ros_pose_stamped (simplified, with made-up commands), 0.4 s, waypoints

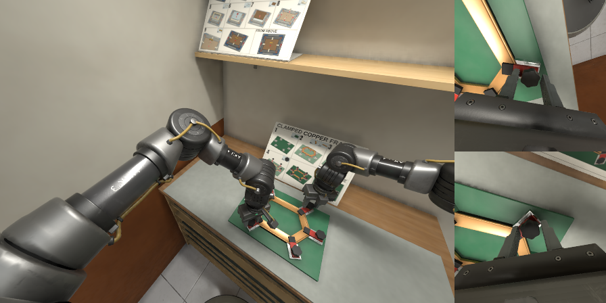R 531 -324 66, 1 0 -100, 2 -100 0, 41. L 431 -60 67, 0 0 -100, -46 89 0, 41. Base. Camera 134 8 690, 76 8 -65, 10 -99 0
right_pose: {position: {x: 0.5314, y: -0.3244, z: 0.0655}, orientation: {x: -1.000, y: -0.009, z: -0.003, w: 0.001}}
right_gripper: {position: 0.0408}
left_pose: {position: {x: 0.4308, y: -0.0604, z: 0.0667}, orientation: {x: -0.235, y: 0.972, z: -0.001, w: 0.000}}
left_gripper: {position: 0.0409}
base: {forward: 0.0000, left: 0.0000, turn_left: 0.000}

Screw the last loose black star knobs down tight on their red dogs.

right_pose: {position: {x: 0.5311, y: -0.3241, z: 0.0657}, orientation: {x: -0.902, y: -0.431, z: -0.002, w: 0.003}}
left_pose: {position: {x: 0.4311, y: -0.0605, z: 0.0665}, orientation: {x: -0.625, y: 0.781, z: 0.000, w: 0.000}}
